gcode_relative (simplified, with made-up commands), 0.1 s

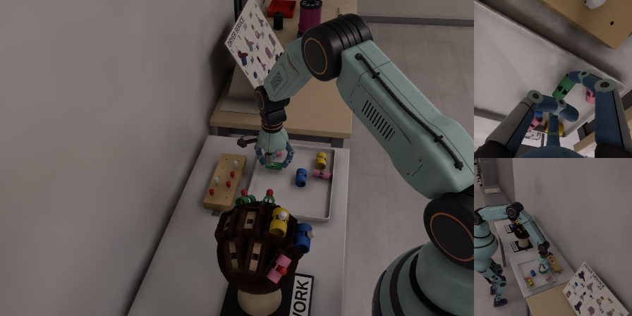R 381 -448 3, 0 -1 -100, -5 -100 1, 53, tips 0 29 102, 31 19 147, -33 20 147. Base. Camera 223 491 867, 21 -73 -65, -97 -23 -5

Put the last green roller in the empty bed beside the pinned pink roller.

G91 G1 X-0.3 Y1.7 Z15.0 A-0.4 B-0.4 C0.8 S48.2
M100 (index) 1.1 -2.0 -0.2
